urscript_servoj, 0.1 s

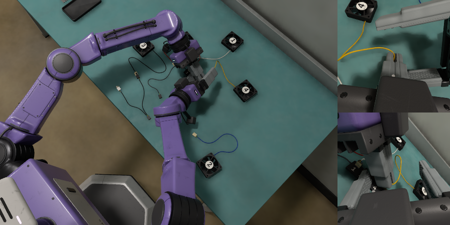R joints 130 -8 41 88 -123 -49 87, 661 75 59, 93 19 -32, 37 -56 74, 90. L joints 102 22 66 46 7 -84 -58, 661 80 37, 0 -77 -63, -100 1 -1, 4. Torso joints 527. Camera 299 -161 921, 21 24 -95, 73 -68 -1
servoj([2.2766, -0.1475, 0.7087, 1.5314, -2.1552, -0.8577, 1.5240]) # right
rq_move(11) # right
servoj([1.7806, 0.3898, 1.1475, 0.8052, 0.1135, -1.4693, -1.0133]) # left
rq_move(244) # left
set_torso([0.527])

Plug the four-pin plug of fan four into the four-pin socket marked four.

servoj([2.2480, -0.1682, 0.6938, 1.4993, -2.1407, -0.8410, 1.4963]) # right
rq_move(0) # right
servoj([1.7593, 0.3616, 1.1480, 0.7518, 0.1214, -1.4966, -1.0117]) # left
rq_move(255) # left
set_torso([0.526])
